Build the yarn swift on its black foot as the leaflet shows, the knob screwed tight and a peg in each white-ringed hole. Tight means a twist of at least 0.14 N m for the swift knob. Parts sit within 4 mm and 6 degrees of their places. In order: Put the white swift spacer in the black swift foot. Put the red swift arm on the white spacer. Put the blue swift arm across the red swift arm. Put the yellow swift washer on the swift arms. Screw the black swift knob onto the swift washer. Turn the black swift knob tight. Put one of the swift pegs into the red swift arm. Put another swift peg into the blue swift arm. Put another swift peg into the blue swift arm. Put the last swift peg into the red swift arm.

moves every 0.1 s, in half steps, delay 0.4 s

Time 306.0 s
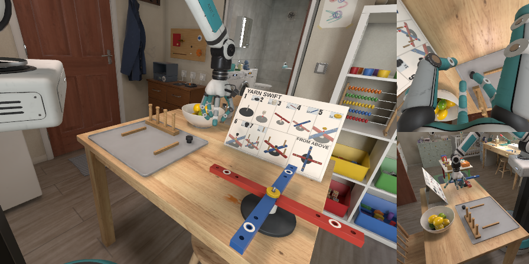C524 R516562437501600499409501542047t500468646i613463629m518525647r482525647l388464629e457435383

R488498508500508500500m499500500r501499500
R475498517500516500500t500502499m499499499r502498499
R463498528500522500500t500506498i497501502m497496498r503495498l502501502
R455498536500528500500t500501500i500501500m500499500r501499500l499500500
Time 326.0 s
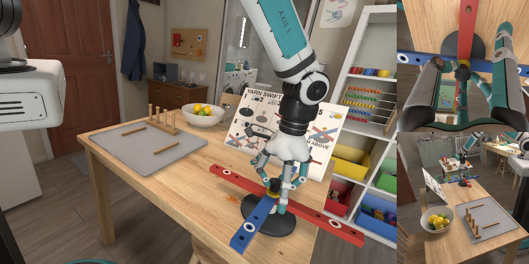C524 R552577354500600500599500486030t500477646i595469643m513518646r487518647l410470645e480443345

R498498501499602498500
R498498501500604500500
R498498501500604500500
R498498501499604498500
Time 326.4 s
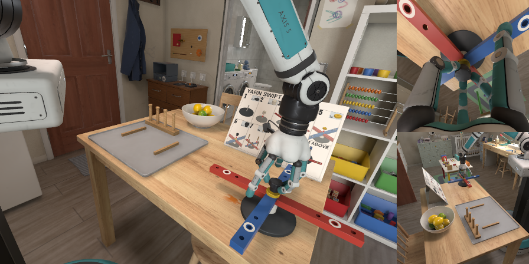C524 R552577354499600500559500420030t500477646i595469643m514518646r487519647l410471645e480443345

R498498501501604497500
R498498501502604499500
R498498501500604500500
R498498501500604500500
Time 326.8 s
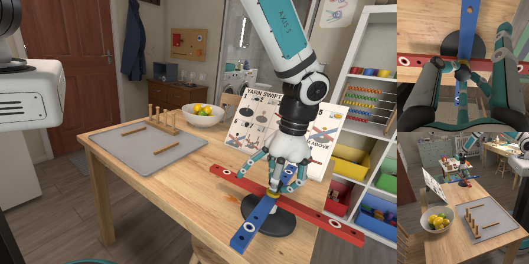C524 R552577354499600499494499400030t500477646i595469643m514518646r487519647l410471645e480443345

R498498501500584500500
R497498499500542500500m490492494r508488493
hold
Rt500510495m491494495r507490494l501501500
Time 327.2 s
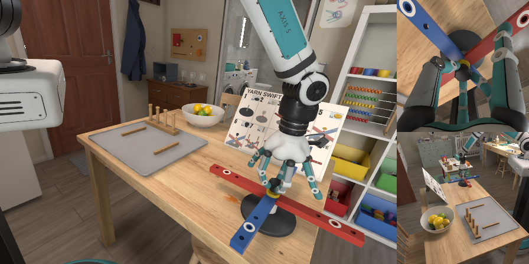C524 R552577354500600500418499442030t500477646i595469643m514518646r488519647l410471645e480443345

Rt500508497m493496497r506492495
Rt500504498i503499498m496498498r504495497
Rt500501500i501500500m500499500r500499500l499499500
Rt500500499m501500500r500501500
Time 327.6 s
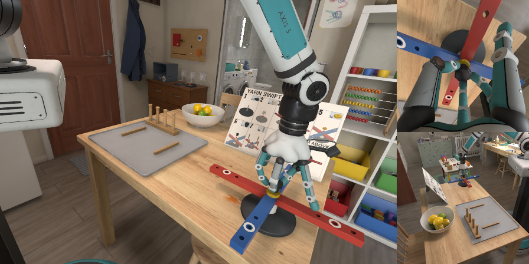C524 R552577354499600500405499468030t500477646i595469643m514518646r487518647l411471645e480443345

R500498500500498500500m500501500
R500500500500476500500t500500499m500501500r500501500
R497498499500436500500t500499500i499500500r499501500
R497498499500408500500t500497500i503499498m502502499r498503499l496499498
R499498498500398500500i502499499
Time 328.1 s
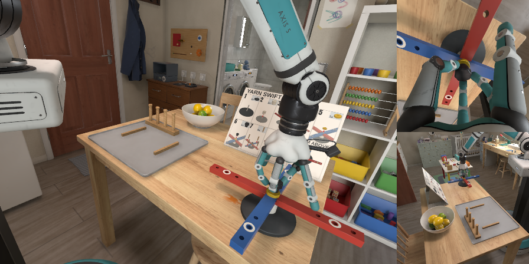C524 R552577354499600500406499467033t500475646i595469643m515519647r487520647l410470645e480443345

R499498498500396500500i503499498r499501500
R499498498502396499500t500500501i507498495m501501501r499501501l491497494
R498498501502396499500i510497493l487496492
R497498499500396500500t500500501i509497493r499500500l487496491
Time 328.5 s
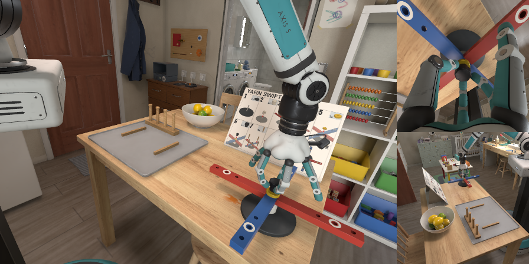C524 R552577354499600499442499418037t500473646i597468642m516521646r485522646l408470644e480443345

R499498498500396500500i510497491l489497491
R499498498500396500500i507498494l496499496
R497498499500396500500i506498495l497499497
R498498501500396500500i504499497
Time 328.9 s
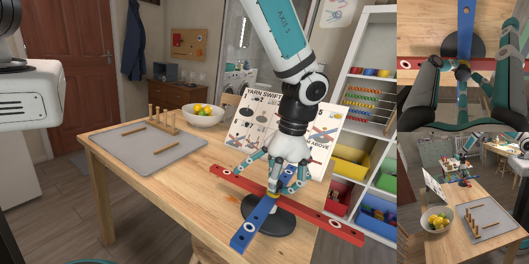C524 R552577354500600500518500402039t500473647i604466637m517522647r484523647l394466636e480443345

R500498500501398502500
R499498498501398502500l495498496
R497498499500396500500
R497496499500396500500
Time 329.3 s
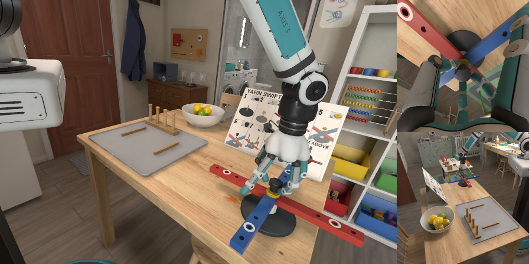C524 R552577354500600500583500445040t500472647i612464630m517522647r484522647l395466636e480443345

R498496501500396500500l496499497
R500498500500396500500l496499496
R499498498500396500500
R499498498500398500500
